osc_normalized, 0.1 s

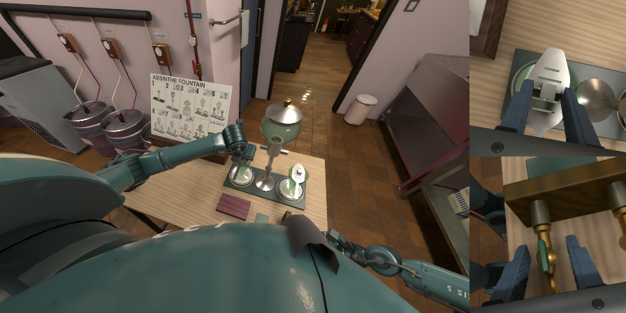R 281 -145 45, -1 67 -74, 100 2 0, 40. L 510 146 161, 47 1 -88, 2 -100 0, 32. Base. Head 20 49. Camera 103 27 643, 62 23 -75, 35 -94 0

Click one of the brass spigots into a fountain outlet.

[0.000, 0.000, 0.000, 0.000, 0.000, 0.000, 0.87, 0.000, 0.000, 0.000, 0.000, 0.000, 0.000, 0.42, 0.000, 0.000, 0.000, 0.000, 0.000]
